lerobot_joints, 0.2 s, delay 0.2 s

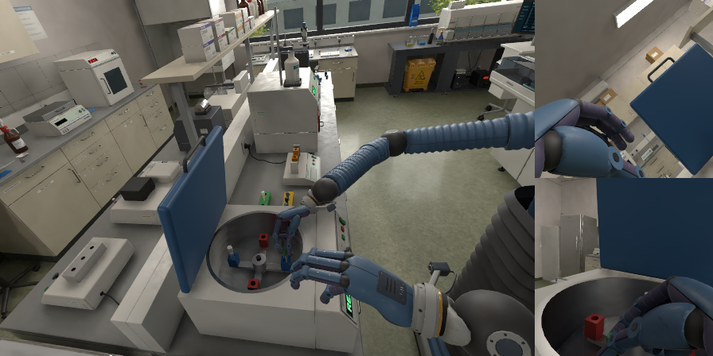R joints 78 16 -76 75 46 -31 76, 936 198 1105, 18 71 -68, 94 8 33, 7, tips 16 23 145, 16 52 142, 7 38 69, -9 36 58. L joints 80 71 -61 104 52 -28 36, 836 452 1348, 74 -20 -64, -62 17 -77, 57, tips 15 -6 144, 23 -77 142, 6 -77 142, -10 -78 138. Torso joints 429. Camera 828 700 1769, 20 -78 -59, -98 -16 -12
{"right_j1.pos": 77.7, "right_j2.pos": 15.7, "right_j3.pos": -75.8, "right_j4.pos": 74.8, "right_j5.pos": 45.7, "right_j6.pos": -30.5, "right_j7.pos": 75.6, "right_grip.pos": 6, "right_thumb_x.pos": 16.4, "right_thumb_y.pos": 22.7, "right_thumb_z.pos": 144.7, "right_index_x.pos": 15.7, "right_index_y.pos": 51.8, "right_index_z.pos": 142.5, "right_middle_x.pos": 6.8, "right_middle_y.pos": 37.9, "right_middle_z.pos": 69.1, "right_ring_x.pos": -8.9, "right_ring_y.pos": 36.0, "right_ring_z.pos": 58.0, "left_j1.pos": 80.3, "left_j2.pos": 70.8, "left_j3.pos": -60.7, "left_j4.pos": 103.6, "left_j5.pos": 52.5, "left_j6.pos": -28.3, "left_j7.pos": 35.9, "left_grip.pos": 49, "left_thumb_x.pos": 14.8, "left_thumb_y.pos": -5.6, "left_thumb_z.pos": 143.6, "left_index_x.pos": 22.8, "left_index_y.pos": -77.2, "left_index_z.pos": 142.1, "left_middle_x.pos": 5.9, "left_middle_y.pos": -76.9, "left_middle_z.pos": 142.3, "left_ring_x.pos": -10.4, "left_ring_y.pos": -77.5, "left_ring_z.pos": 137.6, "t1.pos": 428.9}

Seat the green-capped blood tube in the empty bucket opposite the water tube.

{"right_j1.pos": 77.0, "right_j2.pos": 15.7, "right_j3.pos": -75.7, "right_j4.pos": 74.7, "right_j5.pos": 45.1, "right_j6.pos": -30.3, "right_j7.pos": 75.6, "right_grip.pos": 0, "right_thumb_x.pos": 15.6, "right_thumb_y.pos": 32.8, "right_thumb_z.pos": 144.7, "right_index_x.pos": 16.6, "right_index_y.pos": 41.4, "right_index_z.pos": 137.9, "right_middle_x.pos": 7.2, "right_middle_y.pos": 37.3, "right_middle_z.pos": 66.7, "right_ring_x.pos": -8.9, "right_ring_y.pos": 36.0, "right_ring_z.pos": 58.0, "left_j1.pos": 80.3, "left_j2.pos": 70.8, "left_j3.pos": -60.7, "left_j4.pos": 103.6, "left_j5.pos": 52.5, "left_j6.pos": -28.3, "left_j7.pos": 35.9, "left_grip.pos": 48, "left_thumb_x.pos": 14.9, "left_thumb_y.pos": -6.0, "left_thumb_z.pos": 143.4, "left_index_x.pos": 22.8, "left_index_y.pos": -77.3, "left_index_z.pos": 142.1, "left_middle_x.pos": 5.9, "left_middle_y.pos": -77.2, "left_middle_z.pos": 142.2, "left_ring_x.pos": -10.4, "left_ring_y.pos": -77.5, "left_ring_z.pos": 137.6, "t1.pos": 428.9}
